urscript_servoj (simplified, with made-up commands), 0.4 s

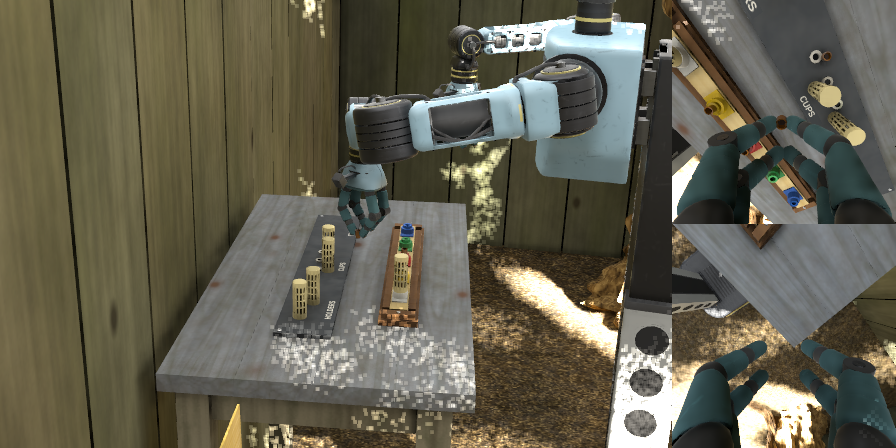R joints 92 98 -96 129 -93 87 -119, 339 -382 179, 0 0 -100, 86 -50 0, 34, tips 18 -25 131, 19 25 131, -19 25 131, -19 -26 131. L joints 80 25 -95 97 -100 82 54, 442 44 102, 0 0 -100, 94 -34 0, 7, tips 19 9 132, 19 -14 132, -19 -6 130, -19 6 131. Torso joints 791. Base. Camera -30 1675 734, 29 -89 -35, -95 -31 1
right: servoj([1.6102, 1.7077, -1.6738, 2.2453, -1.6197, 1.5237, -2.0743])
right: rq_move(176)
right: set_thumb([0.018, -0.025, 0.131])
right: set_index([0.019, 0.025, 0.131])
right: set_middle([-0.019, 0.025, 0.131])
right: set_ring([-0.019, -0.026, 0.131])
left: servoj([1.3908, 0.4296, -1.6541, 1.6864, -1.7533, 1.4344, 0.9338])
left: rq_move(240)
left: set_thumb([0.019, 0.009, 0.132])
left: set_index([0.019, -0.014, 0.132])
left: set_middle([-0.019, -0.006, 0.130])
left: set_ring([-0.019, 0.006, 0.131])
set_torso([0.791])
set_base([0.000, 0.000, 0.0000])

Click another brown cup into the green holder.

right: rq_move(175)
right: set_ring([-0.019, -0.025, 0.131])
left: servoj([1.3645, 0.1464, -1.6771, 1.6172, -1.7849, 1.4475, 0.9603])
left: rq_move(255)
left: set_thumb([0.019, 0.002, 0.129])
left: set_index([0.019, -0.003, 0.128])
left: set_middle([-0.019, -0.001, 0.128])
left: set_ring([-0.019, -0.001, 0.128])
set_base([0.000, 0.000, -0.0001])
